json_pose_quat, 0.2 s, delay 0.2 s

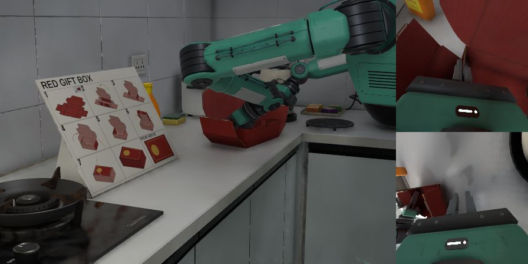R 621 -245 38, 20 59 -78, 5 -80 -59, 17. L 601 92 36, 75 20 -63, 25 -97 0, 2. Base. Camera -484 1497 400, 63 -75 -20, -77 -64 0
{"right": {"position": [0.621, -0.245, 0.038], "rotation": [0.314, -0.944, 0.008, -0.104], "gripper": 0.017}, "left": {"position": [0.601, 0.092, 0.036], "rotation": [0.056, -0.896, -0.115, -0.426], "gripper": 0.002}, "base": [0.000, 0.000, 0.000]}

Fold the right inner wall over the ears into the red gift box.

{"right": {"position": [0.623, -0.205, 0.046], "rotation": [0.316, -0.942, 0.002, -0.113], "gripper": 0.044}, "left": {"position": [0.602, 0.092, 0.030], "rotation": [0.056, -0.897, -0.119, -0.422], "gripper": 0.000}}
